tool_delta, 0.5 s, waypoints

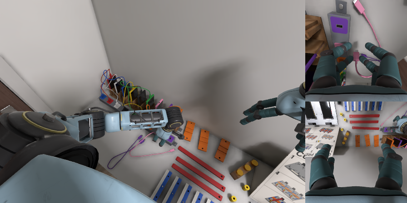R 319 346 188, 0 100 0, -82 0 57, 112, tips 19 -66 131, 19 66 131, -19 66 131, -19 -66 131. L 36 698 328, -21 97 7, -44 -3 -90, 29, tips 19 28 131, 19 -18 131, -19 -14 130, -19 15 130. Base. Camera 773, 0 78 63, 100 0 0

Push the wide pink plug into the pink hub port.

R500499500500500500500 L508454503504479511501i500500500m500508498r498492497 B500500500
